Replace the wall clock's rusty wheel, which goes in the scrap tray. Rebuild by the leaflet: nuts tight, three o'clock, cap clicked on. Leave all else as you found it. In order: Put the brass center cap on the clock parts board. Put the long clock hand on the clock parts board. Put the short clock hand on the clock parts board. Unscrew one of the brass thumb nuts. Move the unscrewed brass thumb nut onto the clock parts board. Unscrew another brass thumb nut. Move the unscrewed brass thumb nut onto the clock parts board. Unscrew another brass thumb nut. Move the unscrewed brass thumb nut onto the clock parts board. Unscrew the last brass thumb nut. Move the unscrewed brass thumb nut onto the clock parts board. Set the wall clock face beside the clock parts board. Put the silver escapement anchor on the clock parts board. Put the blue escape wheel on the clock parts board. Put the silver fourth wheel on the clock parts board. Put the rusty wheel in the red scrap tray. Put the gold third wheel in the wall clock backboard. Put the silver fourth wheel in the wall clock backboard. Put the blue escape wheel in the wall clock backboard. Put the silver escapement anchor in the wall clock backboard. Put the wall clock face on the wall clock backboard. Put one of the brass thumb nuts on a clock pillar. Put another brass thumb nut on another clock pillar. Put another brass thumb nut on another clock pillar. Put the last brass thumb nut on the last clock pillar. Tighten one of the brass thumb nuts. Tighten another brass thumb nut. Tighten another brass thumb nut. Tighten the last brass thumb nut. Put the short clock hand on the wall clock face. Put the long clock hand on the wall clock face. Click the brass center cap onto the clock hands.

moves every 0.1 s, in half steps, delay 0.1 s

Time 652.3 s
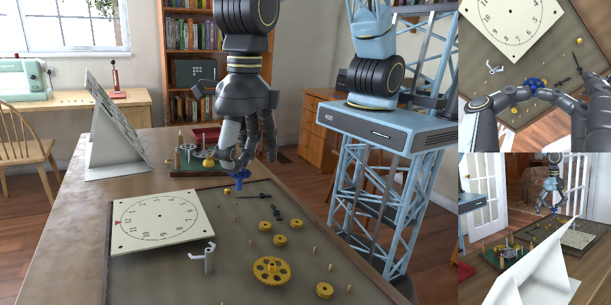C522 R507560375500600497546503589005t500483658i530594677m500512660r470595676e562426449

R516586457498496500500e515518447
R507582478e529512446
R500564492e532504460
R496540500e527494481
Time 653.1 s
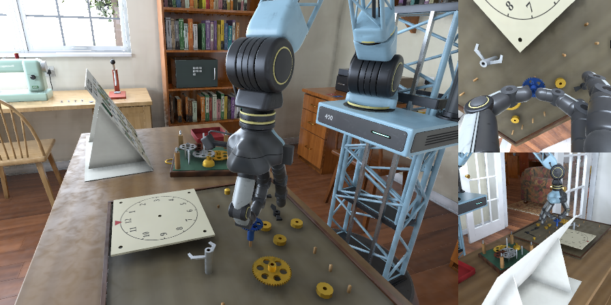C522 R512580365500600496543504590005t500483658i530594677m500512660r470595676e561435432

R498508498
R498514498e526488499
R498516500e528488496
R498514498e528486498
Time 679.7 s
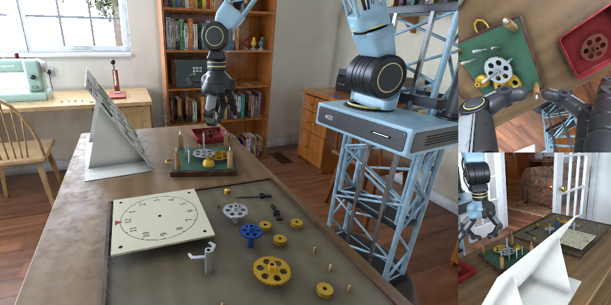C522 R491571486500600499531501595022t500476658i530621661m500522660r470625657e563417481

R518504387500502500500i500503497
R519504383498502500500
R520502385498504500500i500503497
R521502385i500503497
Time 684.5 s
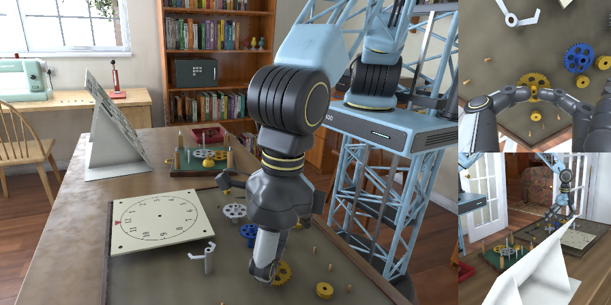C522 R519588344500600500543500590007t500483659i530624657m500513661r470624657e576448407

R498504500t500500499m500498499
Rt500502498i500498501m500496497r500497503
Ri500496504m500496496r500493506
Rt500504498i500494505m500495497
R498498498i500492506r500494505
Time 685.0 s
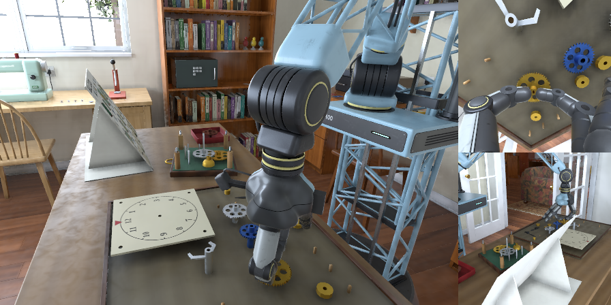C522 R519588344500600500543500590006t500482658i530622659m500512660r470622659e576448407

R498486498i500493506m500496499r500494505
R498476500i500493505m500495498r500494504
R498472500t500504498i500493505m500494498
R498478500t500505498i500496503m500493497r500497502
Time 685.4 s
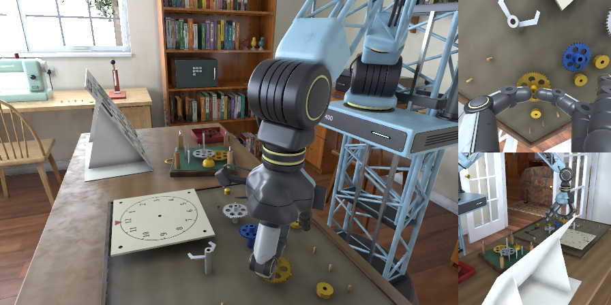C522 R519585344500600500543500590005t500483658i530613667m500512660r470613667e577446408

Rt500505497i500494504m500492496r500492505
hold
Rt500506497r500492505
Ri500496502r500493504
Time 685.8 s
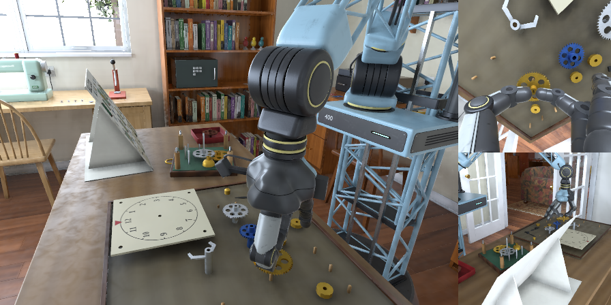C522 R519582344500600500543500590005t500483658i530607670m500512660r470607670e578445409

R498498498i500496502r500494503
R496482500i500496502m500491495
R496462504i500495502r500496502
R491434518i500495502r500496501
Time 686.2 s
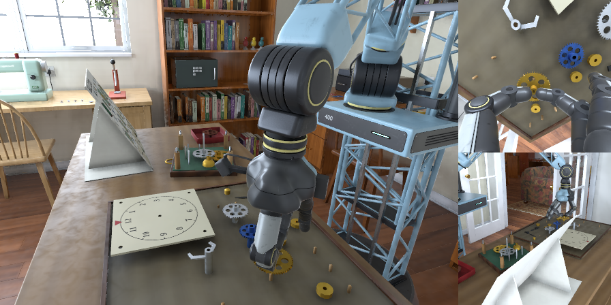C522 R519581344500600500543500590005t500483658i530603673m500512660r470599674e578444409

R486418533
R477422561500498500500i500495502r500497501
R471442587500496500500
R466468604500496498500
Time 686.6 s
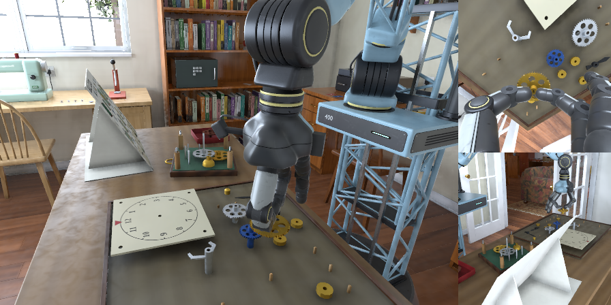C522 R517566350500600500542501591005t500483658i530597675m500512660r470595676e581436418

R464488610502496498500
R462500612502496498500
R462502612502496498500
R462502614502496500500
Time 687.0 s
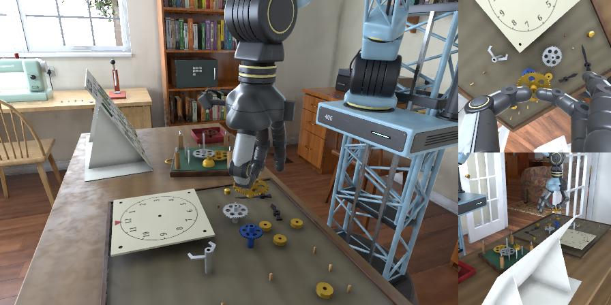C522 R510562372500600500539500592005t500483658i530595676m500512660r470594676e579428430

R462502612502496500500
R464502610502496500500
R462502612502496498500
R461502614502496498500
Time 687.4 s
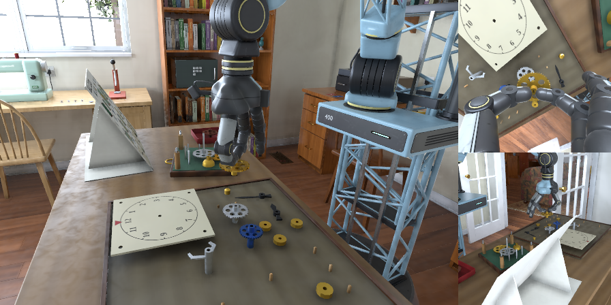C522 R503562395500600500536500593005t500483658i530595676m500512660r470594676e576424440

R462502612502496498500
R462502612500496500500
R462502612500496500500
R462502612502496500500
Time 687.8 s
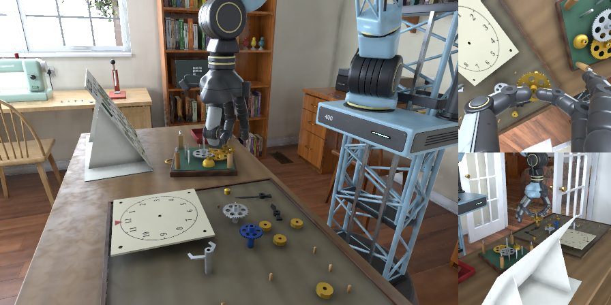C522 R495562418501600500534500594005t500483658i530594676m500512660r470594676e573421449

R462502612502496500500
R462502612502496500500
R464502614
R464502612502496498500
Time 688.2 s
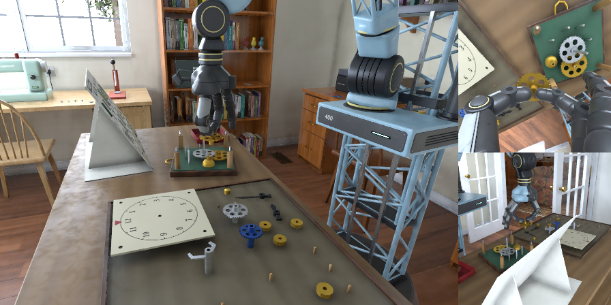C522 R488562441501600500531500595005t500483658i530594676m500512660r470594676e569420457

R464502612
R462506612502496500500e493488554
R462514608500496500500e489492551
R469540588500496500500
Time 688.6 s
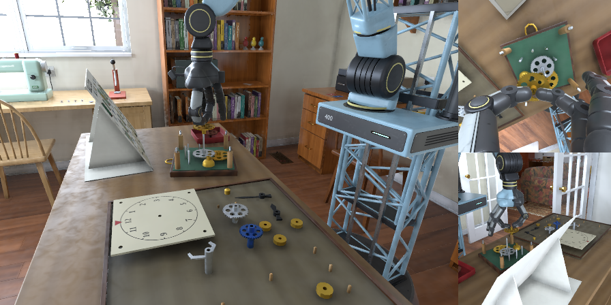C522 R481562463501600501528499596005t500483658i530594676m500512660r470594676e564420464

R478566563
R488570529
R493556510
R498530500
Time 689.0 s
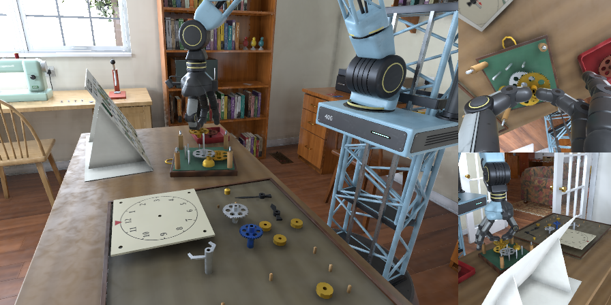C522 R476572477502600500526499596005t500483659i530594676m500512660r470594676e554424468

hold
R498502500
hold
hold
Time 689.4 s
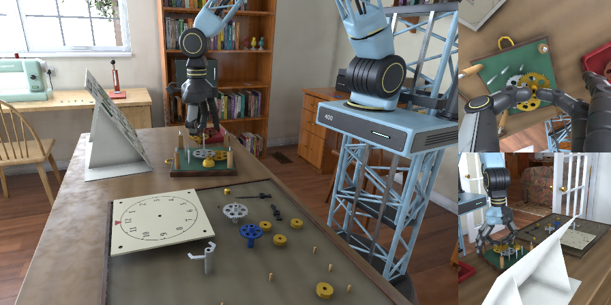C522 R476576477501600501527499596005t500483659i530594676m500512660r470594676e552426467

R498508500
R498514500
R496516500
R496514500
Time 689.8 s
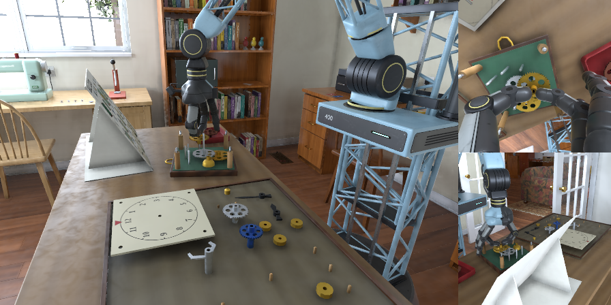C522 R476577477501600501527499596005t500483659i530594676m500512660r470594676e551426467

hold
R498506498
hold
hold
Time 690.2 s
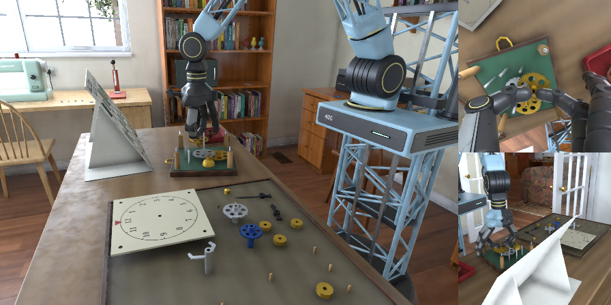C522 R476578477501600501527499596005t500483659i530594676m500512660r470594676e550427467

hold
R498510500496500502500
R500518502492500504500
R500524504492500504500
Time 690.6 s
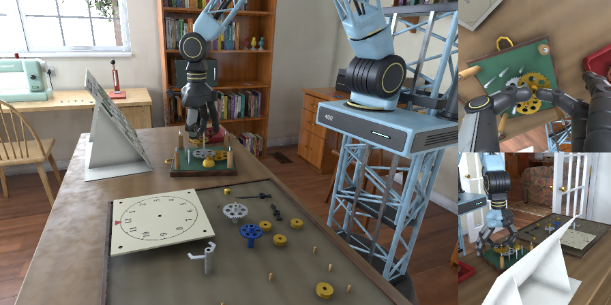C522 R476579477501600500527500596005t500483659i530594676m500512660r470594676e550427467

R498526502
R496526498
R498524498t500505497m500494497
R498516500t500502499m500498499
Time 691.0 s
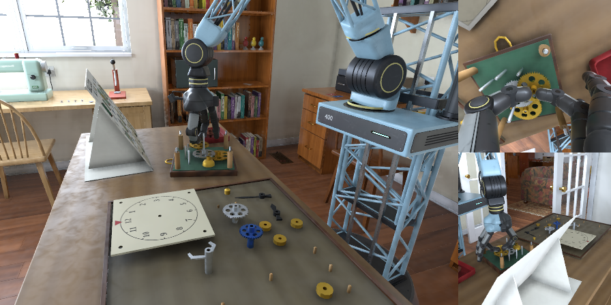C522 R476583478499600497527504596005t500483659i530594676m500512660r470594676e547428469

Rt500499500m500501500
hold
Rt500498500m500501500
Rt500498500m500502500
Rt500496500m500504500
Rt500494500i500510495m500508500r500510495
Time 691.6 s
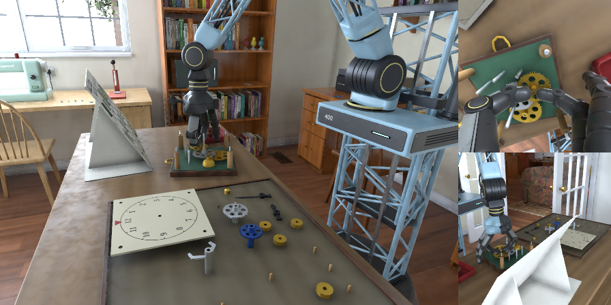C522 R476585478499600496527504596007t500482659i530594676m500513660r470594676e546429469

Rt500494500i500517491m500508500r500519489
Rt500496499i500517491r500520488
Ri500516489r500519487
Ri500514489r500513490
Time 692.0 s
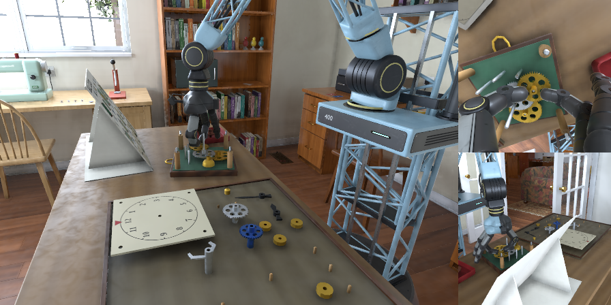C522 R476585478499600496527504596021t500476658i530609669m500521660r470610668e546429469

Ri500512491
Rr500505496
hold
Ri500501499r500502499
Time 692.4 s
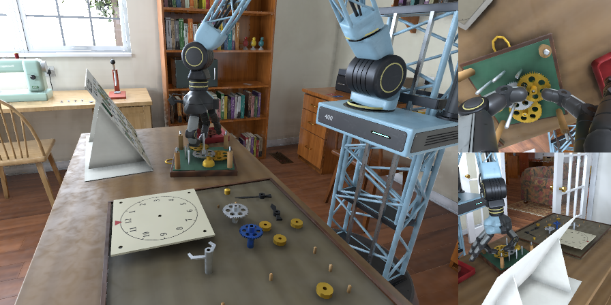C522 R476585478499600496527504596023t500475657i530624657m500522660r470623658e546429469

hold
hold
R498484498
R498462498500498500500
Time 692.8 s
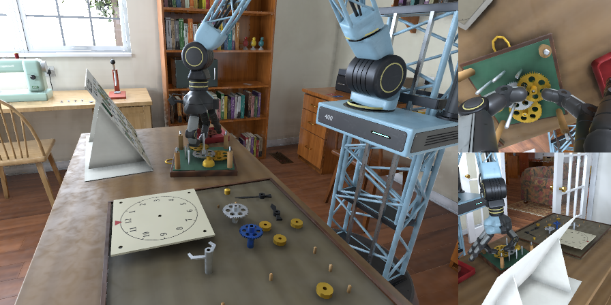C522 R476585478499600496527504596023t500475658i530625657m500522660r470625657e546429469

R498434494500490500500
R503418488500478500500
R506420468502450500500
R513436451502420502500
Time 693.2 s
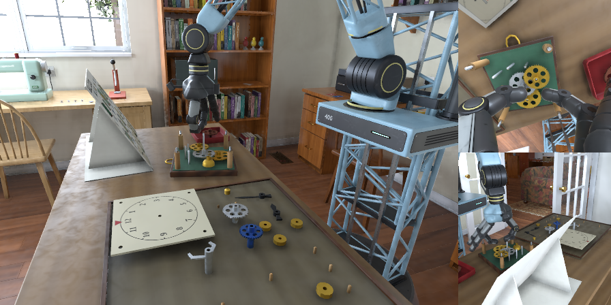C522 R477569475499600496510504599023t500475658i530625657m500522660r470625657e557422472

R513464439502400502500
R515484439502396502500
R516496437500396502500
R516502437500396502500
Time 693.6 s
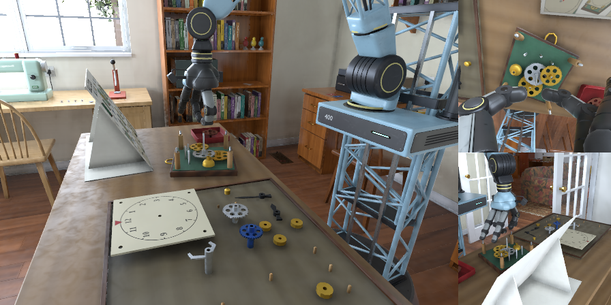C522 R480563464499600497450502587023t500475658i530625657m500522660r470625657e562419473

R516502437500396502500
R516502437502396502500
R518502437502396500500
R518504437500398500500
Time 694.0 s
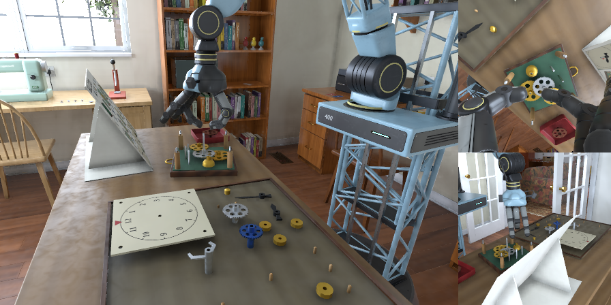C522 R484563452499600498405499531023t500475658i530625657m500522660r470625657e563418475

R516504437500398500500
R515502439500396502500
R516502437500396502500
R518504437500396502500
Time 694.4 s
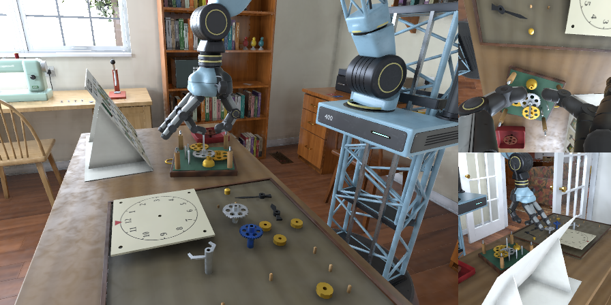C522 R488563439499600498409499459023t500475658i530625657m500522660r470625657e562418475

R516504437500398500500
R518504437500396500500
R515504439500396500500e507494516
R515504439500396502500e505494516
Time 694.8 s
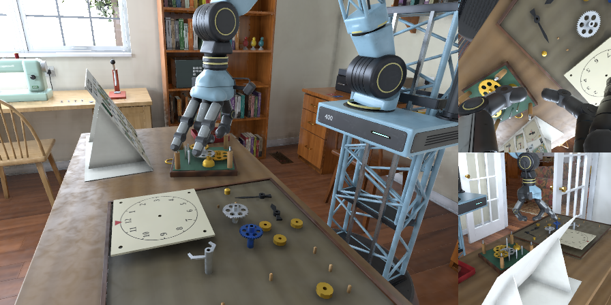C522 R492563427500600498460498408023t500475658i530625657m500522660r470625657e560420475

R516502437500398502500e505496514
R518502435500398500500
R518504437502396500500
R515504439500396500500
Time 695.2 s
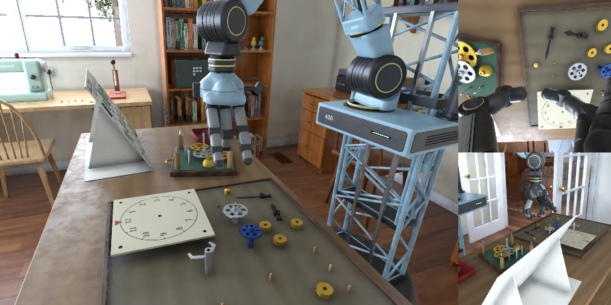C522 R496563414500600499531499405023t500475658i530625657m500522660r470625657e556422476

R516504437500396500500
R516502437500398500500
R518504437500398500500
R516504435500396500500
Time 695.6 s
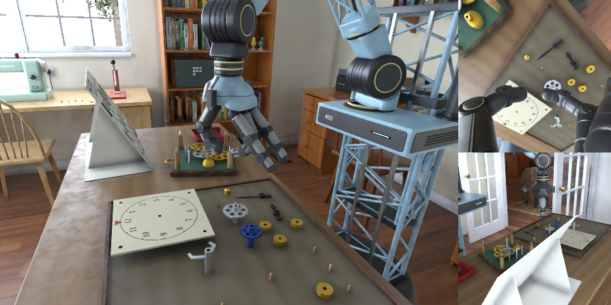C522 R500563402500600500587500450023t500475658i530625657m500522660r470625657e549426476

R516510437500396500500
R516518437500398500500
R513540445500410500500
R511562455500428500500
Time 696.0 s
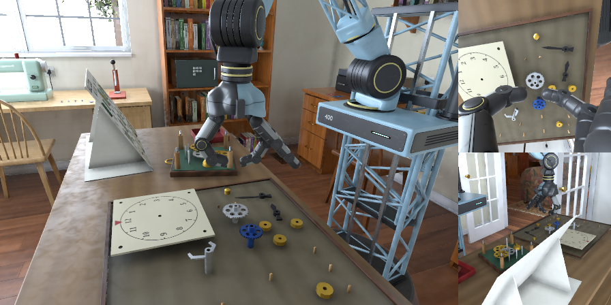C522 R504565390500600500598500521023t500475658i530625657m500522660r470625657e541432475

R506566472498458500500
R501552488498484500500
R498528500
hold
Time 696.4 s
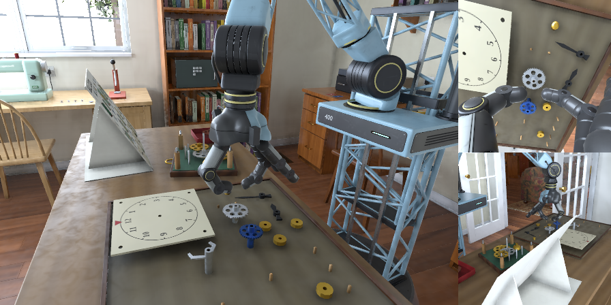C522 R505576385500600500589500545023t500475658i530625657m500522660r470625657e532440471

hold
R500502500500500500500
hold
R498504498
hold
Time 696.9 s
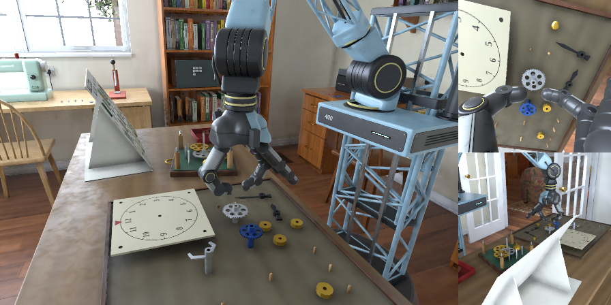C522 R505577385499600500589500545023t500475658i530625657m500522660r470625657e532440471

hold
R498504498
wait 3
R498516498
R496528498
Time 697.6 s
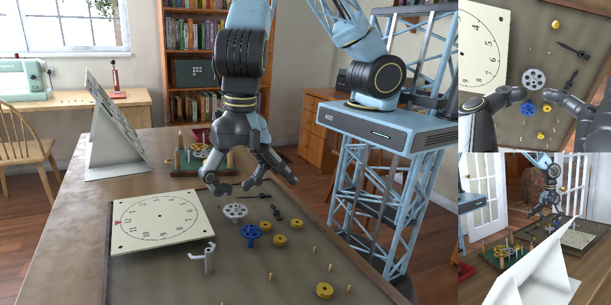C522 R505577385499600500589500545023t500475658i530625657m500522660r470625657e532440471

R496538498
R496536500
R498534500
R498532498
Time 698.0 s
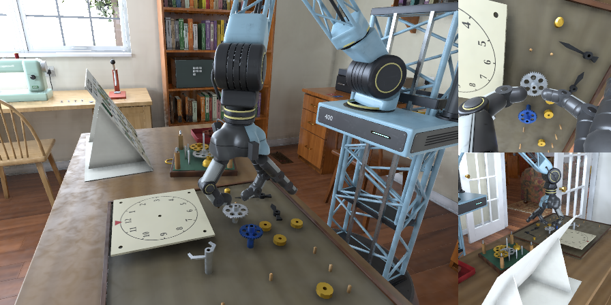C522 R505584385500600500589500545023t500475658i530625657m500522660r470625657e529443469

R500520498
hold
R498502500
Rt500502500m500498500
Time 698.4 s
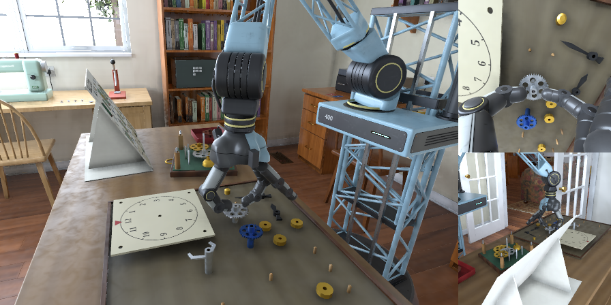C522 R505586385500600500589500545023t500475658i530625657m500522660r470625657e528445467

Rt500505500m500495500
Rm500495500
Rm500495500
Rt500503501m500495500
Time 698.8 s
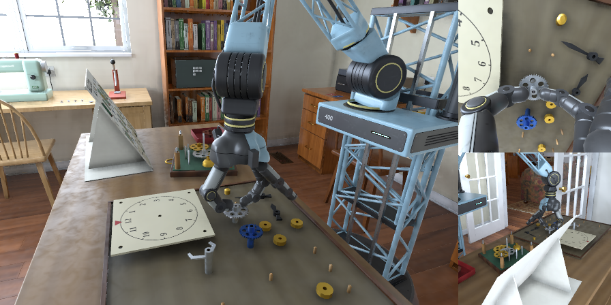C522 R505587385500600500589500545015t500479658i530625657m500518660r470625657e528445467

Rt500503500m500495500
Rt500504500m500495500
Rt500504500m500495500
Rt500501500m500499500
Rt500501499i500499501m500497498
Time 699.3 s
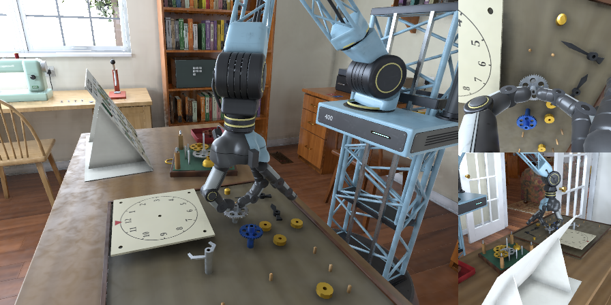C522 R505586385500600500589500545006t500483658i530625657m500512661r470625657e528445467

Rt500502498i500494505m500495496r500497503
Ri500493506r500494505
R498502500t500503499i500493506m500494498r500493506
R498492498t500503498i500492506m500494498r500494505
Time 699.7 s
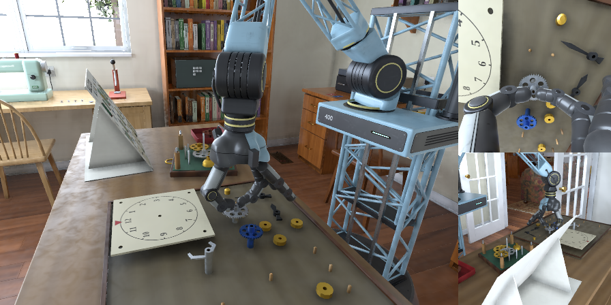C522 R505586385500600500589500545005t500483658i530620661m500512660r470621661e528445467

R498480498t500504498i500492506m500493497r500492506
R496472498t500505497i500492506m500492496r500493505
R496474500t500506497i500492505r500493505
R498486500i500492505r500492505
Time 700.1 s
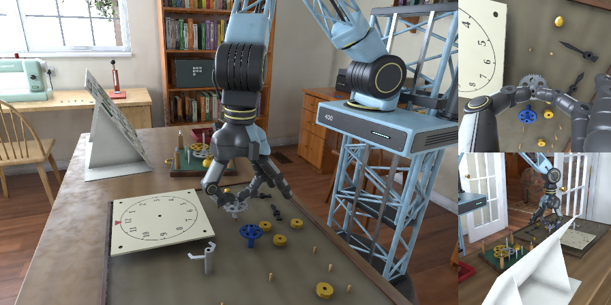C522 R505582385499600500589501545005t500482658i530611668m500511660r470612667e530443468

Ri500493504r500492505
R498502498i500493504r500493504
Ri500494503r500494503
Ri500495503r500495503
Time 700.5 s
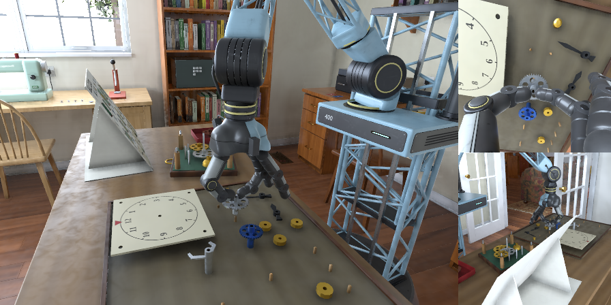C522 R505581385500600500589500545005t500483658i530602673m500511660r470604672e530442469

R498492500500502500500i500496502r500495503
R496474500500504500500
R494450508500520500500
R489428521500544500500
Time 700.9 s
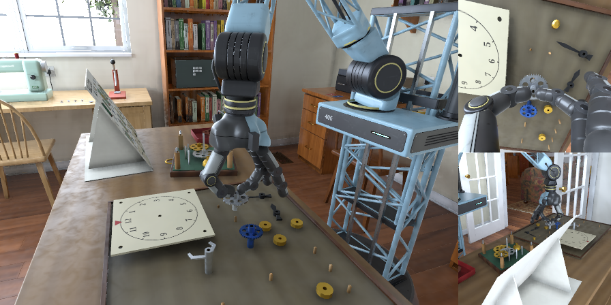C522 R505577385499600500590501543005t500483658i530597676m500511660r470599675e531441470

R484424535500572500500i500498500
R479438545500592500500
R475462551500604498500
R475478551500608498500
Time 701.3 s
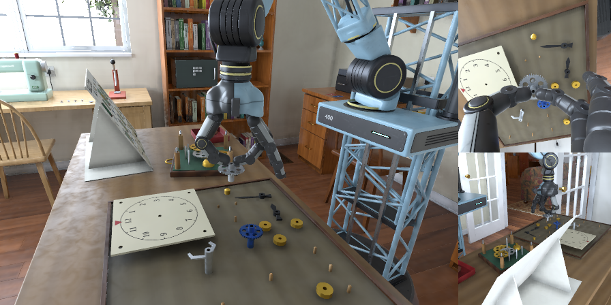C522 R502563393499600500600501492005t500483658i530595676m500511660r470598675e542431474

R475488553500608500500
R477494551500608500500
R475498551500606500500
R475500551500606500500
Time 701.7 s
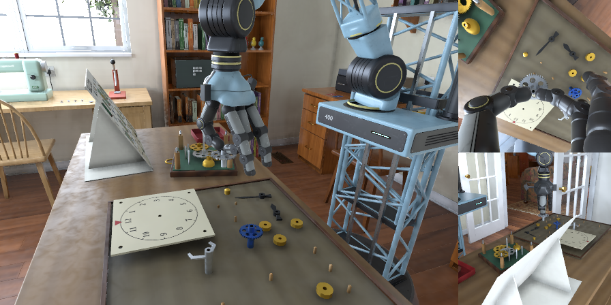C522 R497560403499600499566500425005t500483658i530595676m500511660r470598675e551425474

R475504551500606500500
R477502551500606500500
R477502553500606500500
R477502553500608500500
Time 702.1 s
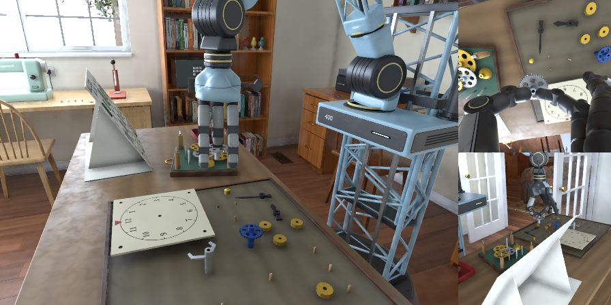C522 R492560415499600499488499401005t500483658i530595676m500511660r470598675e558421472

R475502551500608500500
R475504551500606500500
R475502551498606500500
R477502551498608500500
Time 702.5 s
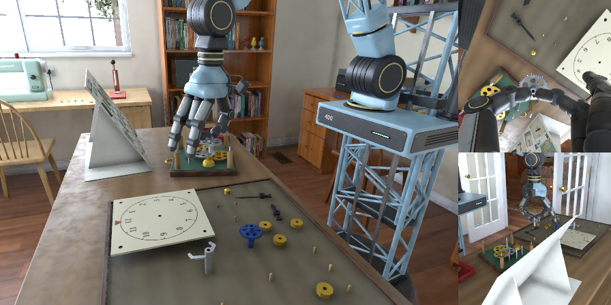C522 R488560424499600500429499429005t500483658i530595676m500511660r470598675e560420471

R477502551500608500500
R477502551500606498500e530484510
R475502551498606500500
R475502555498608500500
